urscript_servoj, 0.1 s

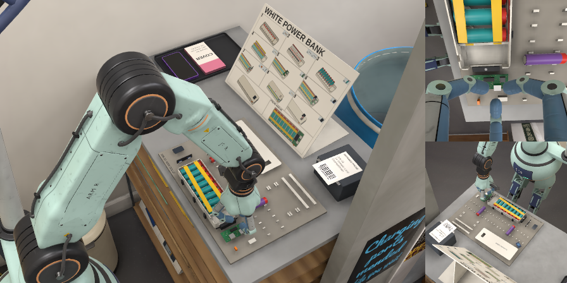R joints 1 21 120 1 30 28, 399 -9 50, 1 1 -100, 86 -51 0, 24, tips 0 -20 133, 17 10 132, -17 10 132. Torso joints 275. Base. Camera 40 -531 1062, 32 59 -74, 88 -48 0
servoj([0.0258, 0.3688, 2.0994, 0.0216, 0.5306, 0.4905])
rq_move(212)
set_thumb([0.000, -0.020, 0.133])
set_index([0.017, 0.010, 0.132])
set_middle([-0.017, 0.010, 0.132])
set_torso([0.275])
set_base([0.000, 0.000, 0.0000])

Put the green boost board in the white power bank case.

servoj([0.0412, 0.3853, 2.0980, 0.0077, 0.5118, 0.4588])
set_thumb([0.000, -0.020, 0.132])
set_index([0.018, 0.010, 0.132])
set_middle([-0.017, 0.010, 0.133])
set_base([0.000, 0.000, -0.0001])
